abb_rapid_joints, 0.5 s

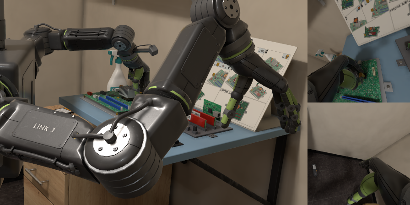R joints 91 43 -51 94 -115 103 -141, 538 -241 994, 0 0 -100, 100 0 0, 96, tips 15 -12 123, 21 106 124, 4 106 125, -13 107 122, -28 104 102. L joints 110 89 -100 115 58 -92 78, 405 505 838, 0 0 -100, -57 -82 0, 5, tips 15 -36 124, 24 -60 125, 6 -52 125, -10 -43 56, -22 -42 51. Torso joints 227. Base. Camera 232 -997 1253, 14 95 -28, 99 -13 7
T_ROB_R: MoveAbsJ [90.7,43.0,-50.6,94.3,-115.3,103.4,-140.8], vmax, fine, tool0;
T_ROB_R: g_MoveTo 96.0;
T_ROB_R: Set_thumb [15.0,-12.0,123.1];
T_ROB_R: Set_index [21.1,105.6,124.2];
T_ROB_R: Set_middle [4.0,106.3,125.3];
T_ROB_R: Set_ring [-12.5,106.7,121.6];
T_ROB_R: Set_little [-28.1,104.4,102.2];
T_ROB_L: MoveAbsJ [109.8,89.2,-100.4,115.1,57.7,-91.7,78.2], vmax, fine, tool0;
T_ROB_L: g_MoveTo 4.8;
T_ROB_L: Set_thumb [15.2,-35.8,123.8];
T_ROB_L: Set_index [24.1,-59.5,125.1];
T_ROB_L: Set_middle [5.9,-51.7,124.9];
T_ROB_L: Set_ring [-10.4,-42.5,56.0];
T_ROB_L: Set_little [-21.9,-41.6,51.1];
Set_torso [227.4];
Set_base [0.0,0.0,0.0];

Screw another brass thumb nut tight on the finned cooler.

T_ROB_L: MoveAbsJ [109.3,90.8,-100.1,115.4,58.3,-87.8,72.8], vmax, fine, tool0;
T_ROB_L: g_MoveTo 0.0;
T_ROB_L: Set_thumb [16.2,-43.9,121.8];
T_ROB_L: Set_index [22.1,-52.7,123.1];
T_ROB_L: Set_middle [5.9,-48.8,122.9];
T_ROB_L: Set_ring [-10.6,-42.8,55.6];
T_ROB_L: Set_little [-21.5,-41.5,51.1];
Set_base [0.0,0.1,0.0];
